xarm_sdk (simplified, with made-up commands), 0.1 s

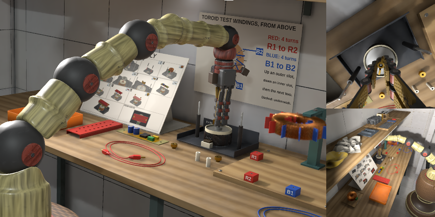R 833 -34 93, -1 -1 -100, -48 -88 1, 14. Base. Camera -682 -997 585, 76 60 -25, 63 -77 6
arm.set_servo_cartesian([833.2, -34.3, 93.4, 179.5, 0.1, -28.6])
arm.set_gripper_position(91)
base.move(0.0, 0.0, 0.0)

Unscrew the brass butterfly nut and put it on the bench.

arm.set_servo_cartesian([832.6, -34.4, 93.9, 179.4, 0.2, -15.1])
arm.set_gripper_position(53)
base.move(-0.1, -0.1, 0.0)
